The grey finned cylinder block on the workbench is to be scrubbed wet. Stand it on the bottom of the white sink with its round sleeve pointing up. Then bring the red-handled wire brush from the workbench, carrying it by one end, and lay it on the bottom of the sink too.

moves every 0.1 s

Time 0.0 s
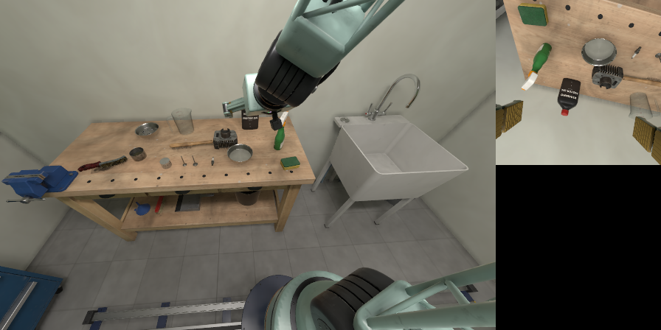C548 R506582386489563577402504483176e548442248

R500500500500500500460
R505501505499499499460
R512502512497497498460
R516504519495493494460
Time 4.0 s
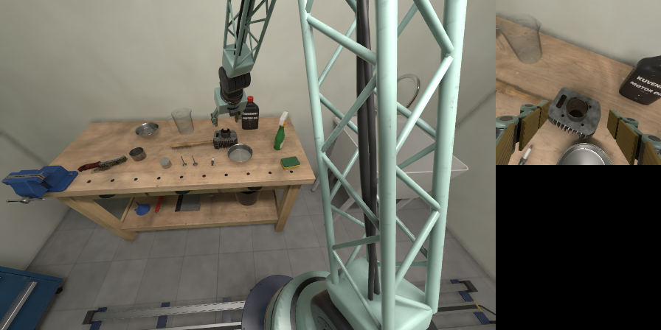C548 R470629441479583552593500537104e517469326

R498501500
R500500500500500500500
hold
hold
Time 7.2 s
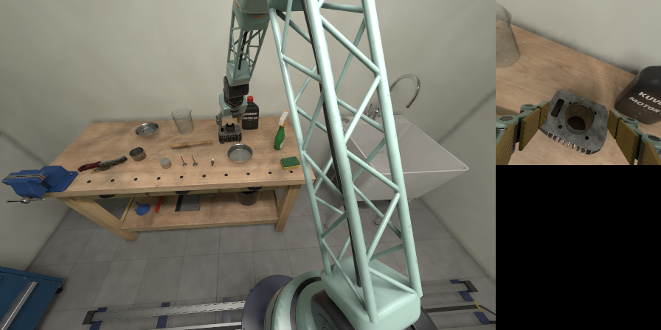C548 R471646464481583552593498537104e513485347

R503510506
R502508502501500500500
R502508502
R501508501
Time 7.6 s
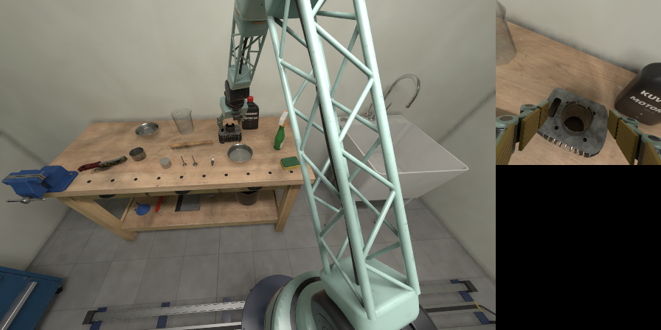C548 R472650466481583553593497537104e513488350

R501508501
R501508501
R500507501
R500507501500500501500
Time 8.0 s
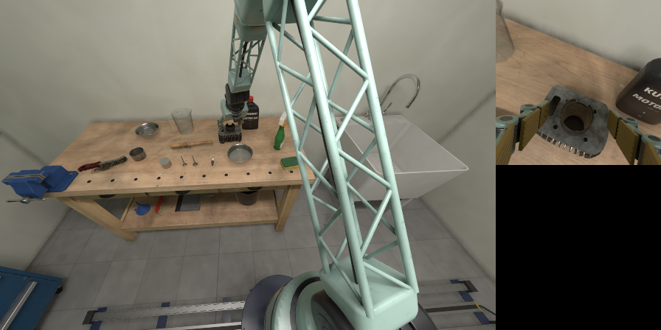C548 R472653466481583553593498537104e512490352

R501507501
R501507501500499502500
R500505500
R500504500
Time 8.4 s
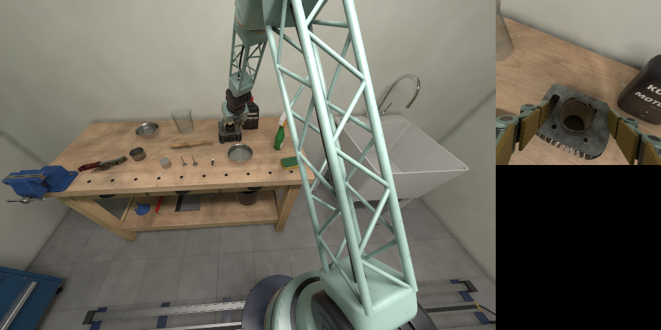C548 R472655466480582553593499537104e512491354

R500503500499500501500
R500503500499500501500
hold
hold
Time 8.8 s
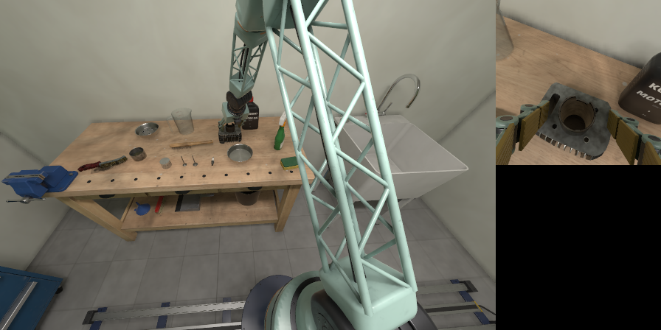C548 R472656466479582553593500537104e513492355

R500500500500500500460
R500500500500500500460
R500500500500500500460
R500500500500500500460
R500500500500500500460
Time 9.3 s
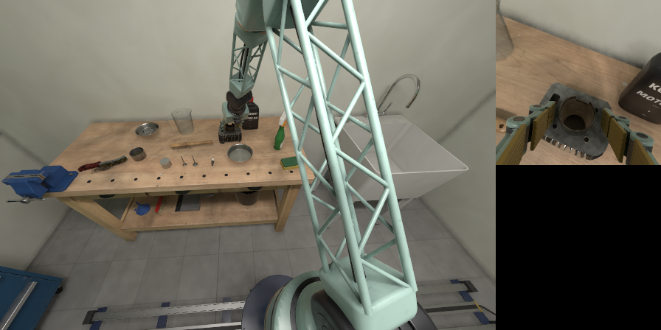C548 R472656466479582553593500537075e513492355

R500500500500500500460
R501500500500500500460
R501500500500500500490
R501500500500500500490
R501500500500500500490
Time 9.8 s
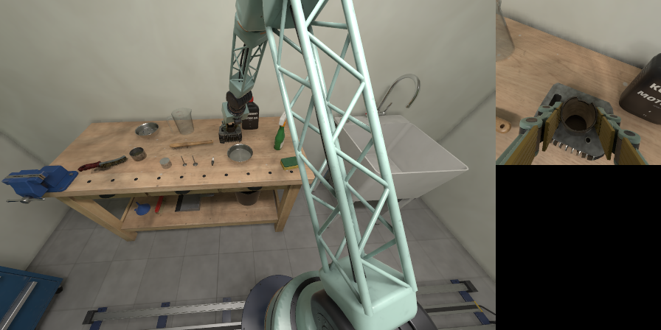C548 R472656466479582553593500537058e513492355

R501499500501501499500
hold
R501497500
R501495500501501498500
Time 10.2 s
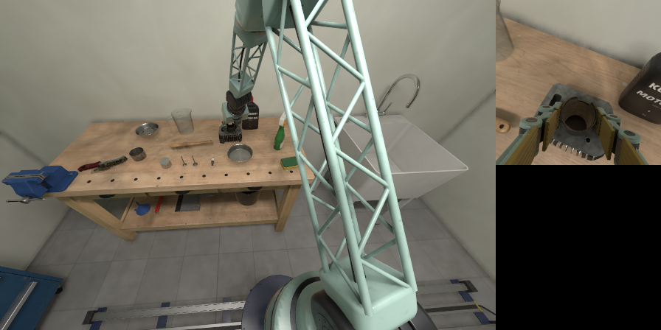C548 R472656466479582553593500537058e512492354

R501492500501501498500
R501489501
R499487500501500499500
R499487499
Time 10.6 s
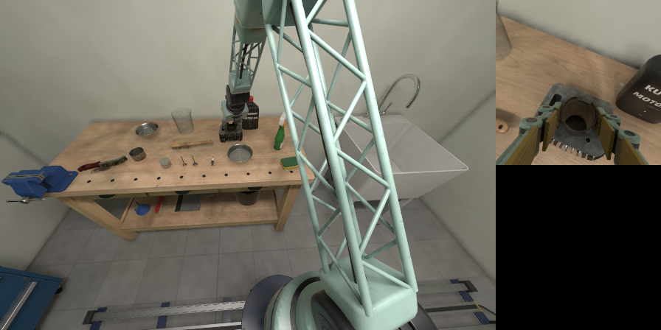C548 R472654466482583553593498536058e512491353

R499483498
R499483497
R499483496
R500486498
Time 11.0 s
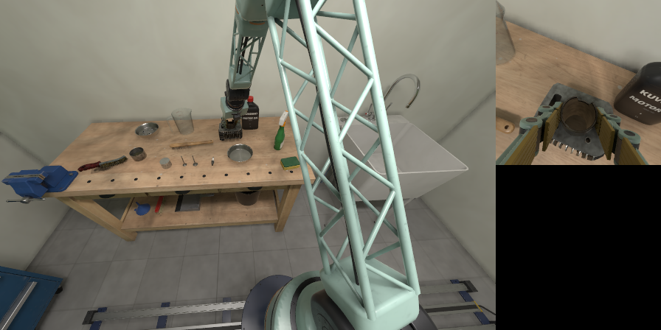C548 R473649466481583553593497536058e513488350

R500484496500500501500
R500479493
R504471488500500502500
R504462482501499503500
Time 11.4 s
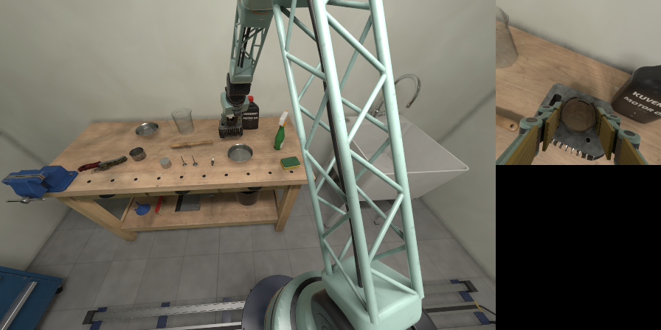C548 R473642463481583553593498536058e515483345

R505453480
R507448484500499503500
R503443490
R501439496500499502500
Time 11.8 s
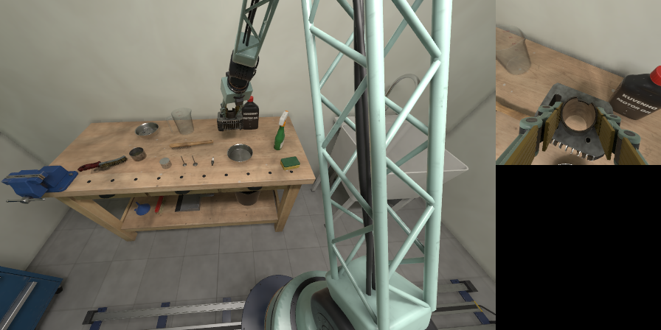C548 R475622456478583551593501538058e521471331

R501437499
R500435500
R499436499503501500500
R499440499
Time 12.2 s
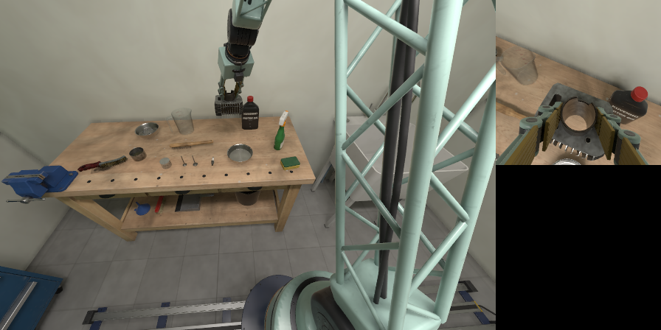C548 R475596456478584550593501538058e525462318

R500451500503501500500
R501463501503501500500
R500480501
R500492500
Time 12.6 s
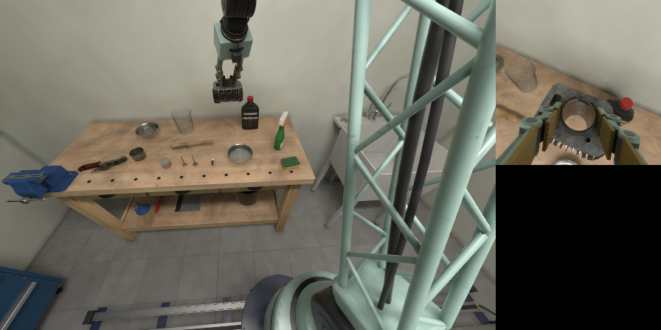C548 R475581456480583552593499537058e527459312

hold
hold
hold
B500496497
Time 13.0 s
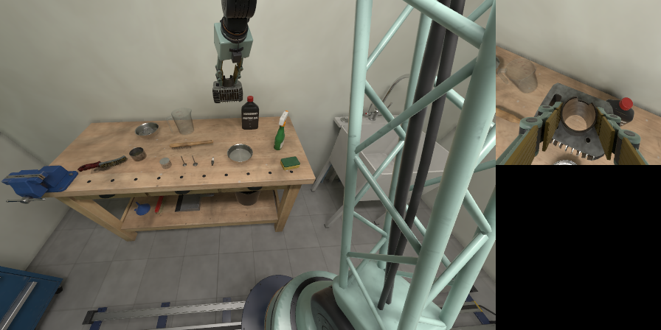C548 R475581456480583552593499537058e527459311

B500487493
B500476487
B500466481
B501458476
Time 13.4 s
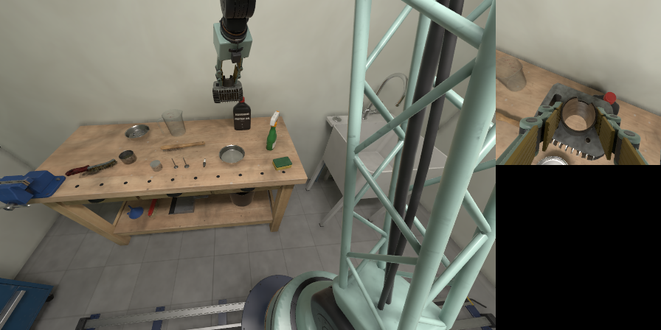C548 R475582456480583553593499536058e527459311

B502451472
B503444468
B505439465
R501496499501500501500 B507436464
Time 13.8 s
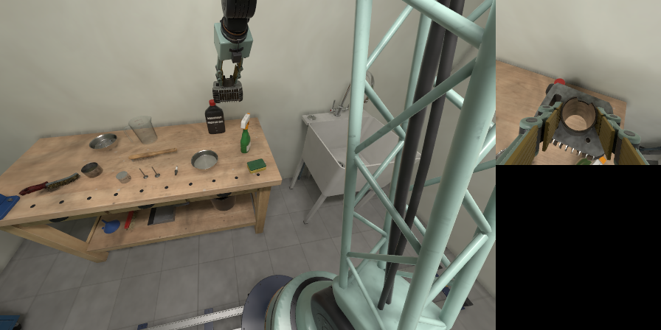C548 R475581456480583553593499537058e527459311

B508435463
B510436463
B512437464
B513441466
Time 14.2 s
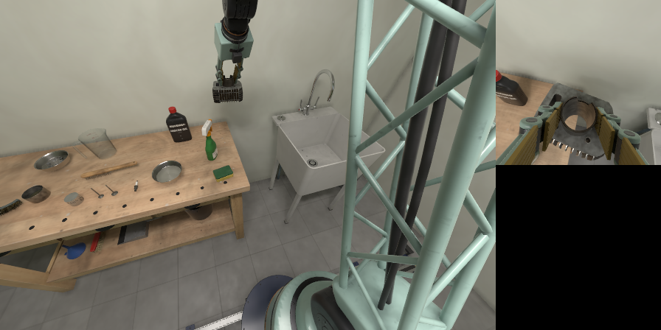C548 R475582456479582553593500537058e527459311

B513446468
B512453472
B512461477
B510470481
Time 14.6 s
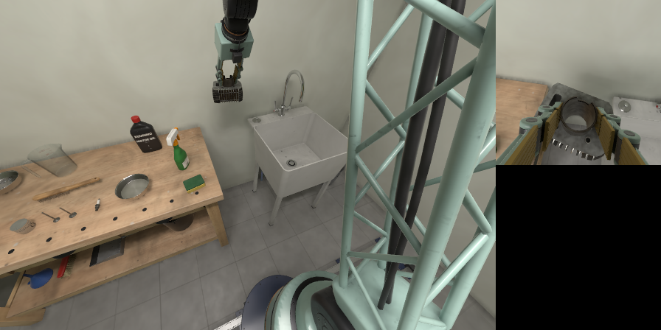C548 R475581456478582553593500537058e527459311

B507479487
B504488493
hold
hold
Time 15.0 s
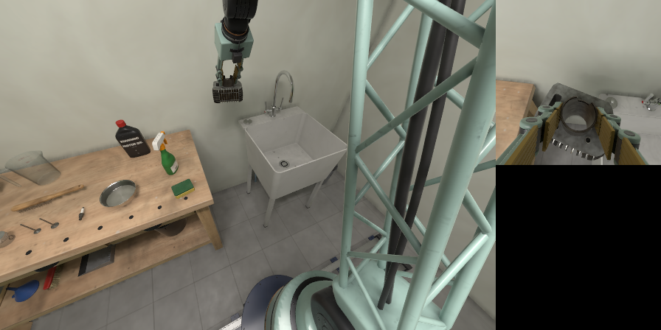C548 R475582456479582553593500537058e527459311

hold
hold
hold
R510503496501501502500
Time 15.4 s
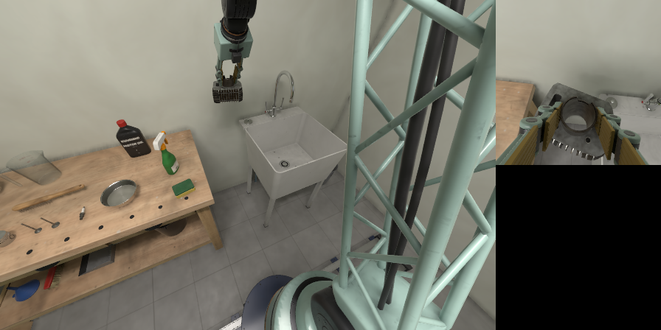C548 R475582456480582553593499537058e527459311

R520510493501502502500
R531518490501503504500
R537522488500505504500
R540524488500507504500
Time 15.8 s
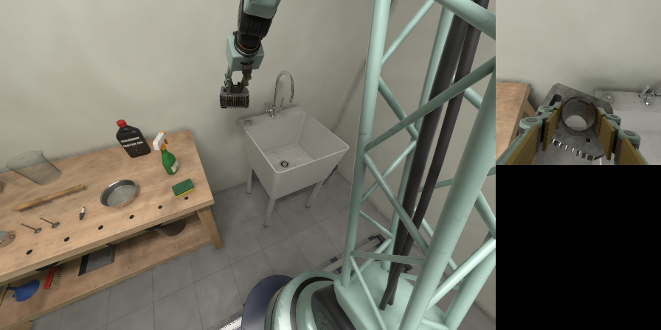C548 R486590453478579557595504532058e532457310

R537523488499507503500
R537523489498508502500
R540525489499511502500
R545526488501513502500
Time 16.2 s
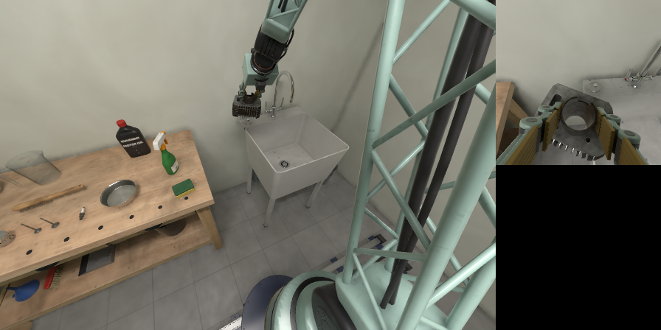C548 R503601449482578560598507519058e536457311

R545525486500513501500
R544526487498513501500
R542524489499513501500
R541523489499514500500
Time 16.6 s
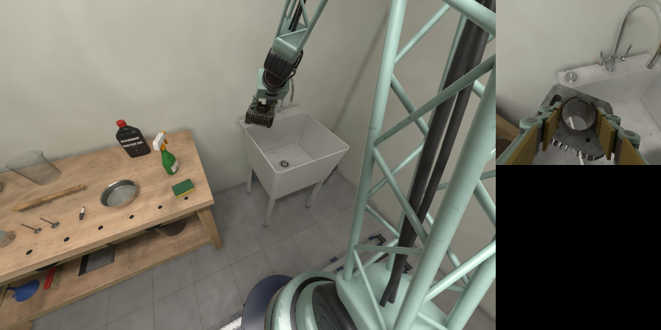C548 R520612445494577563600508500058e539458314

R542524488498516499500
R543524488497517499500
R546524489498519499500
R550524488497522498500
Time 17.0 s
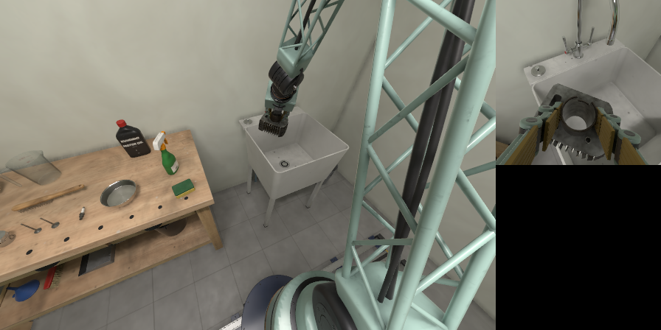C548 R539623441511579560597506475058e540461320

R551526488496524499500
R550524488496524499500
R544520490498522499500
R535515493499518500500
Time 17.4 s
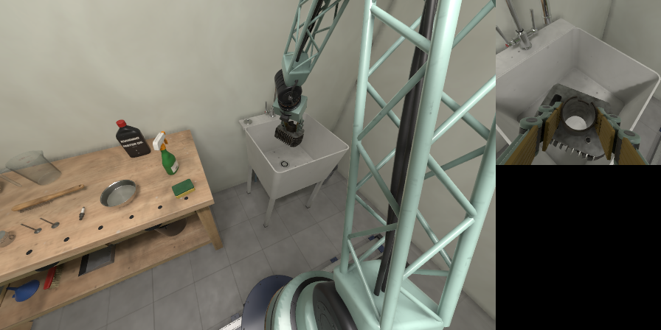C548 R560635436531582548582502443058e541467330

R526510494499514500500
R519506496499511500500
R510502498500507500500
R504498499
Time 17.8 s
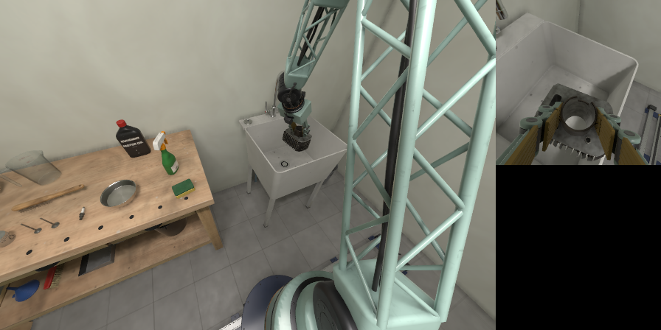C548 R570640434539584539571500430058e543471335

hold
hold
hold
hold
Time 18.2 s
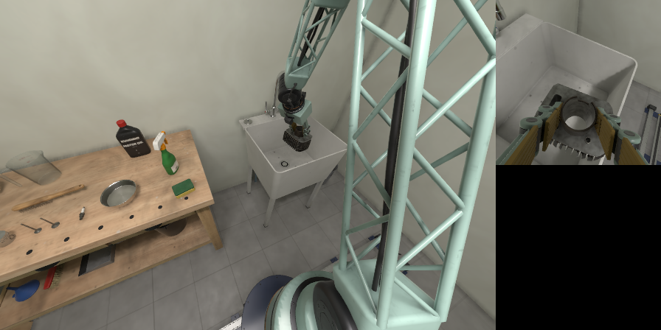C548 R570640434539583539571500430058e543471335

R498496500
hold
R498495500501500499500
hold
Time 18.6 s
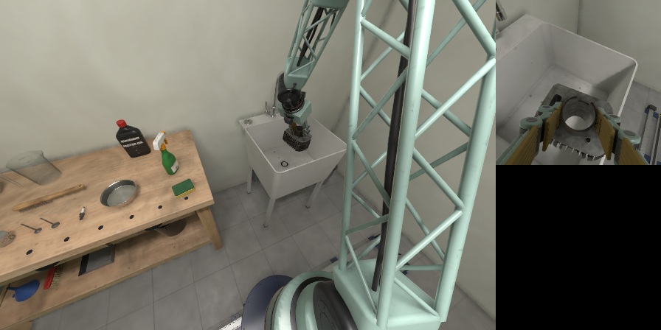C548 R570639434539583540571500430058e542471336

R499496499
hold
R501499500
R505507505500500500500
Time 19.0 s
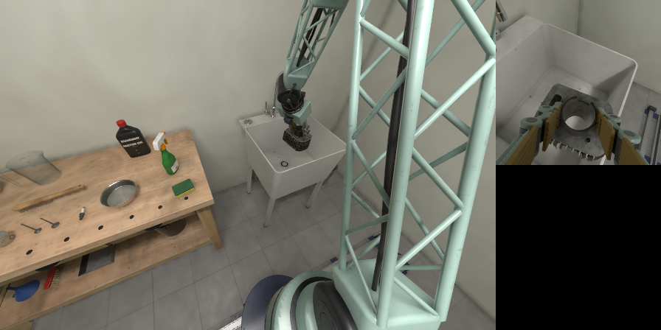C548 R570640435539583540571500430058e542471336

R510518512
R515529519499501500500
R519534522499501499500
R522540525499500499500
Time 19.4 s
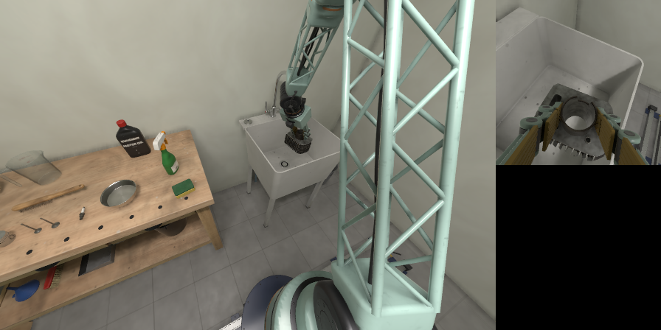C548 R576652442540584537570498429058e545481349

R524542527
R525543527500500500500
R524543527
R524544528
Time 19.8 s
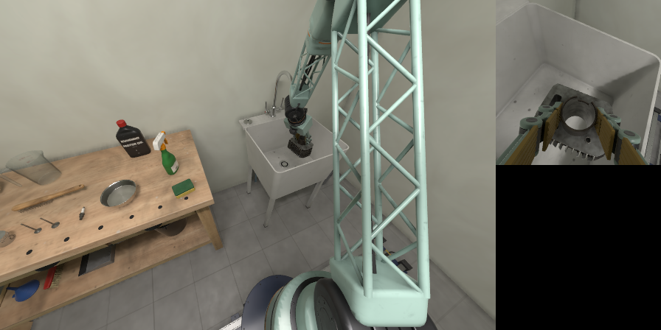C548 R586673454540584536570497429058e552498366

R524544528
R524543527
R524543527
R524543528502499500500
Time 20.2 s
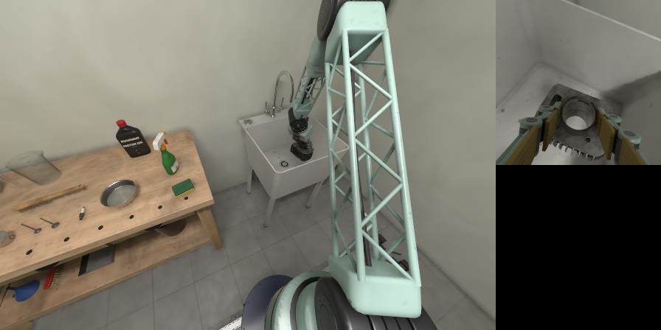C548 R597694466540584536570497429058e559518380

R524542527503499500500
R521541524503499500500
R518540521
R514538517502499500500
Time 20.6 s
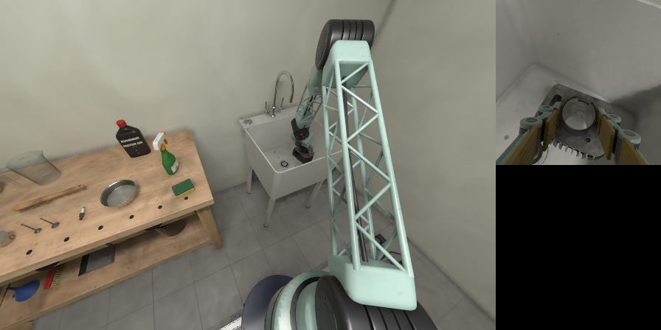C548 R606714477540583538571498429058e567538391

R511536513502499500500
R508531509
R505528505
R503524503501500500500
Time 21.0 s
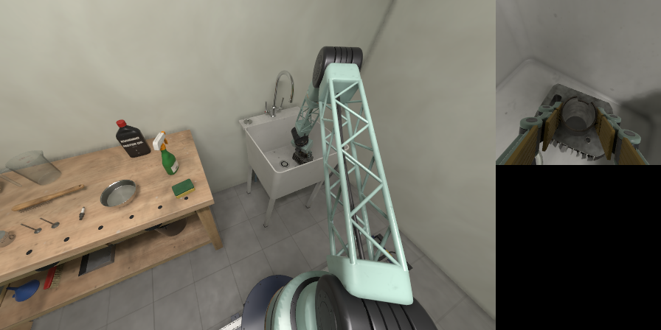C548 R610730481540583539571499430058e570553396

R501520502
R500514502
R499510499
R499505500
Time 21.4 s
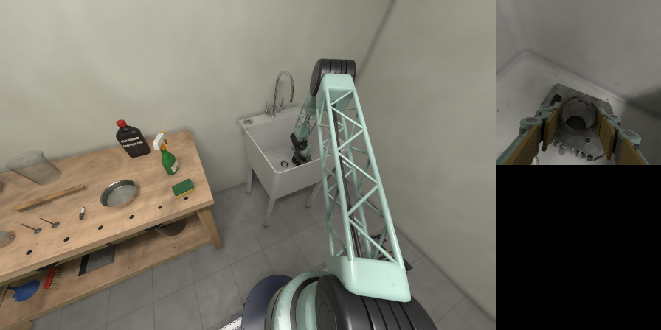C548 R611738482540583540571500430058e571561399

R499503499
hold
R500502499500500501500
hold
hold
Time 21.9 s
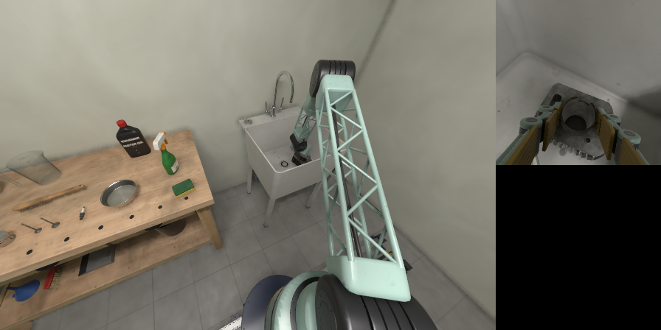C548 R611738482540582540571500430058e571562399

R499497499501500500500
hold
R500497500
hold
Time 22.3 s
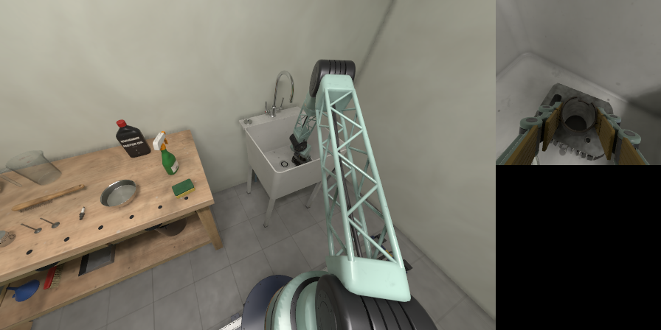C548 R611738482540582541571500430058e570561399

R501500501500500500540
R500500501500500500540
R500501500500500500540
R499501499500500500531
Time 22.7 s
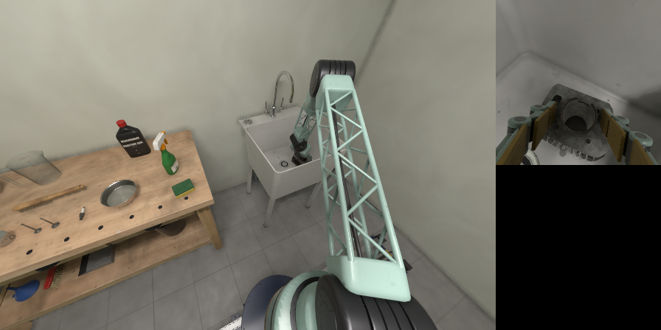C548 R611738483540582541571500430087e571562399

hold
R500500500
R500499500
R499494499499500501500
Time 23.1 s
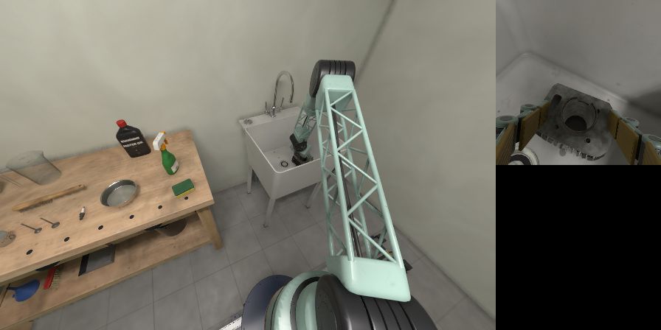C548 R611738482540582541571500430104e571562399

R498486498
R496473496
R494462493499500500500
R490451489
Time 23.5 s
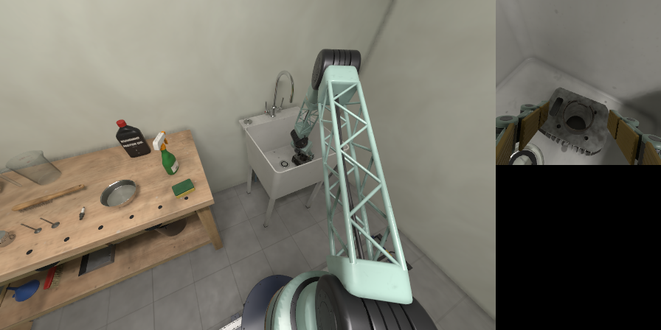C548 R609728481539583540571500430104e570551396

R486445484
R481443479498501500500
R478445476497501499500
R475447474
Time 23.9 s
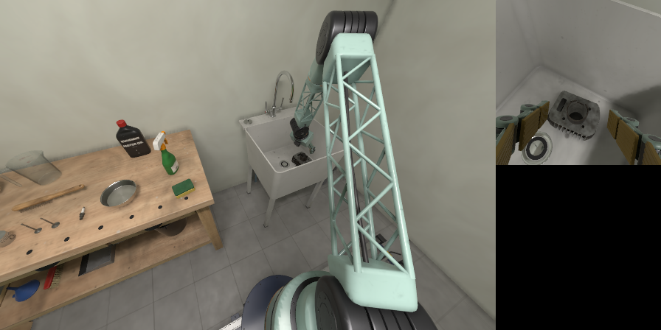C548 R601704473539583540572500430104e563528387

R474449472497502499500
R475449471
R474449471497501500500
R474449471
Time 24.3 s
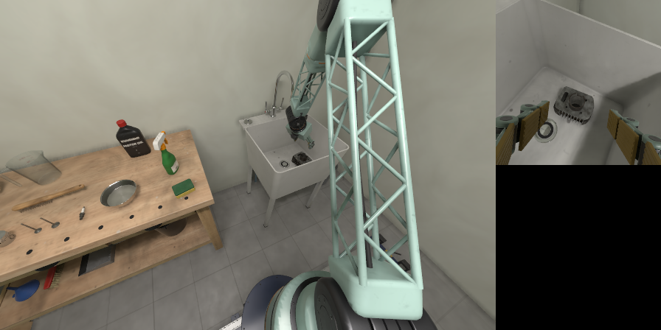C548 R590682461540583539571499430104e555507374

R474449472
R474450472
R474449472499501500500
R476448473
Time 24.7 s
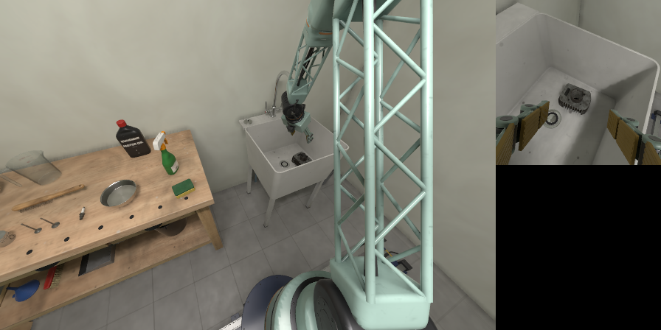C548 R579660449540583540572499430104e547488356

R480446475499501500500
R487442479499501500500
R494439483
R502439489499501500500
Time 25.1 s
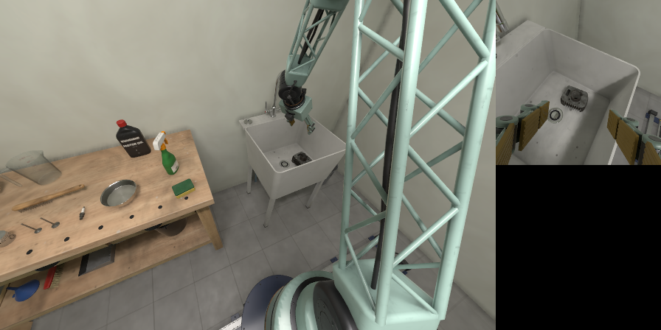C548 R572635440540582541572500430104e544471336

R509439494
R513442497
R513446499
R511456500500500500500
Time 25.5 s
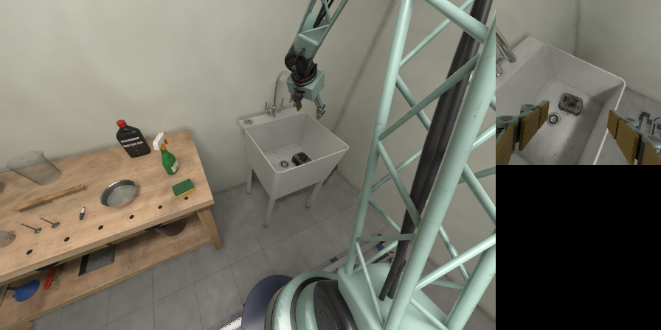C548 R577610438540583540571500430104e547460318

R509467500500500501500
R506481500
hold
hold
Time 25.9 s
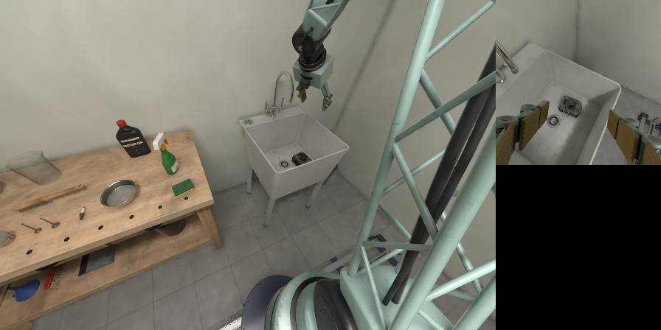C548 R579601438538583540571501430104e549457312

hold
hold
hold
hold
R501500500
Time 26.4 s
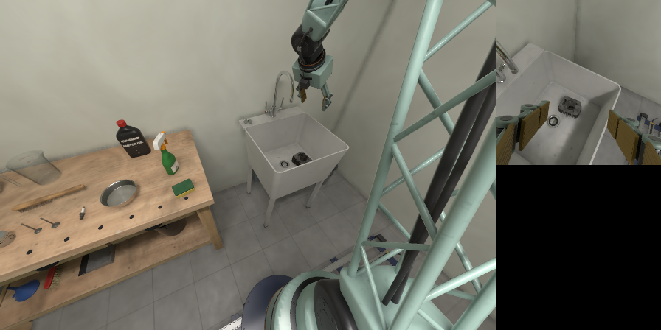C548 R579601438539583540571500430104e549457312

hold
hold
hold
hold
B499503504
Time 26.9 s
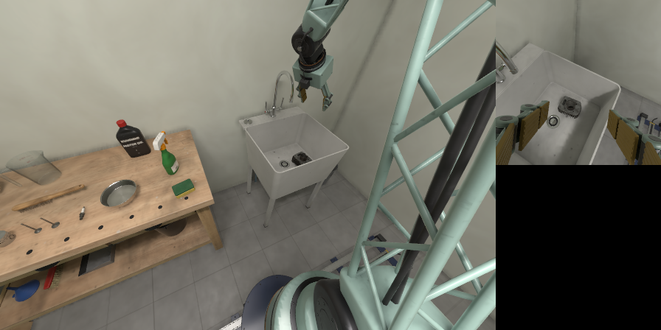C548 R579601438539583540571500430104e549457312

B497508511
R499500500 B495515520
B493521528
B490528536
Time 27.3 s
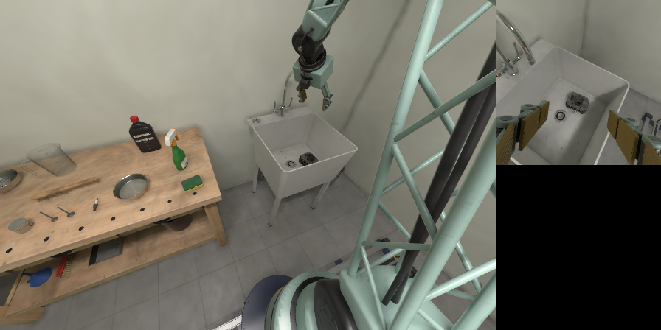C548 R579602438539583540571501430104e549457312

B489535544
B489541551
B489547557
B490552563
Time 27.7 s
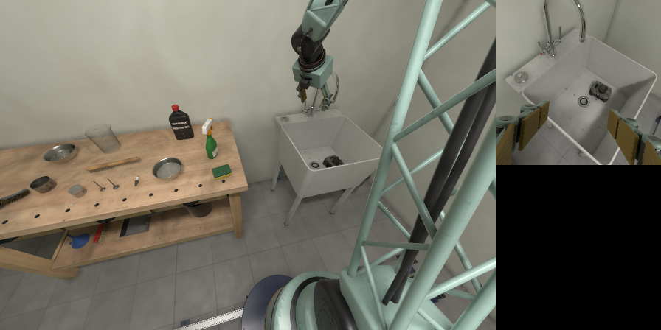C548 R579601438539583540571500430104e548457313

B491558568
B494562571
B497566574
B500568577
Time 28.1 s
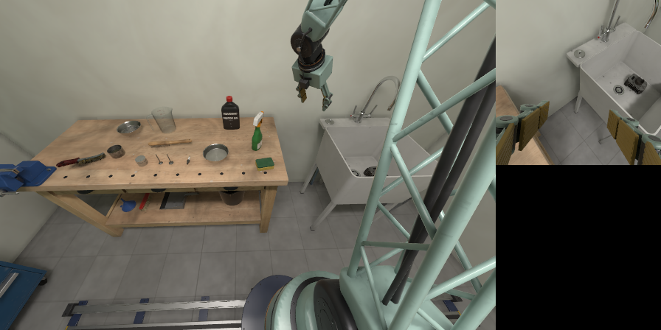C548 R579602438540583540571500430104e548457312

B504569578
B509569578
B512568576
B515565575
